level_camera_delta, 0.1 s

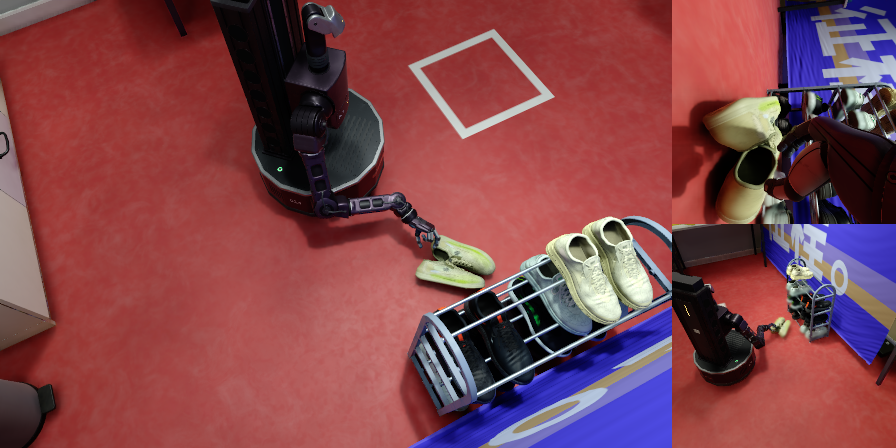R 227 1627 665, 10 68 -72, 95 -27 -12, 36, tips 12 15 105, 20 64 105, 5 64 106, -8 33 56, -18 33 51. Base. Camera 1743, -6 90 42, 100 7 0

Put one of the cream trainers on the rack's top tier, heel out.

R499507493497501500499t501500500i500500500m500500500r500500500l500500499 B500500500
